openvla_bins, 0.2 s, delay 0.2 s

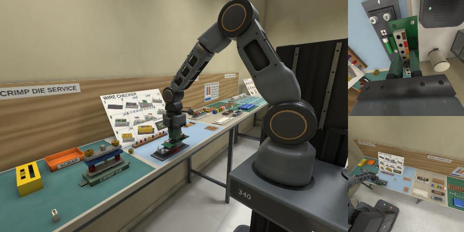R 3 90 719, 3 97 26, 75 15 -65, 19. Base. Camera 366, -3 -97 -26

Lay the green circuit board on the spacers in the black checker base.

128 130 129 128 128 128 0 128 128 128
